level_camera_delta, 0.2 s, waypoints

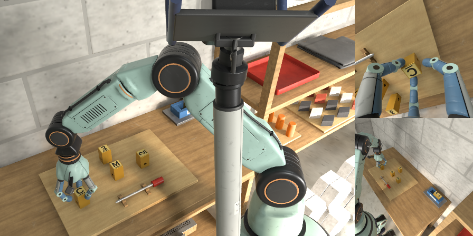R -278 836 678, 0 100 0, -94 0 35, 43, tips 0 -30 146, 26 15 146, -26 15 146. Base. Camera 904, 2 62 78, 100 -3 0

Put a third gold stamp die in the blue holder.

R500504500500500500484t500507498i491495497m509495497 B500500500
